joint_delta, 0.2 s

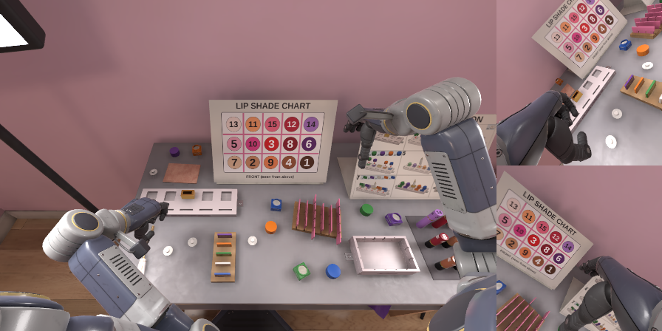R joints 56 54 -55 111 41 -97 25, 495 -266 305, 0 0 -100, 100 0 0, 96, tips 15 -12 123, 21 106 124, 4 106 125, -13 107 122, -28 104 102. L joints -84 22 125 124 16 -95 -65, 351 246 132, 0 1 -100, -93 37 1, 18, tips 17 -23 106, 17 -69 107, 6 -43 73, -10 -40 66, -21 -39 59. Torso joints 677. Base. Head 0 53. Camera 107 -1 730, 60 0 -80, 0 -100 0

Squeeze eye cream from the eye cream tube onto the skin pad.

L515452517461567452423502t500501500i499497500m500500501r500500500l500500501 B500500500
